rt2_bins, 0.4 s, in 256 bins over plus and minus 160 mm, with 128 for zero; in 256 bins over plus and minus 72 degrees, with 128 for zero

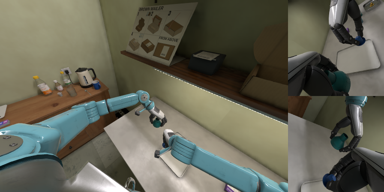R 377 35 971, 0 0 -100, 91 41 0, 10, tips 14 33 125, 21 60 127, 4 55 125. L 479 125 970, 0 0 -100, -17 98 0, 45, tips 15 -16 124, 21 -76 125, 4 -77 125. Base. Camera 106 38 1514, 69 34 -64, 44 -90 0

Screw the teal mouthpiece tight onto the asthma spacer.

0 128 128 128 128 128 128 255 128 128 128 128 128 128 128 128 128 128 128 128 128 128 128 174 128 128 128 128 128 128 128 128 128 122 104 119
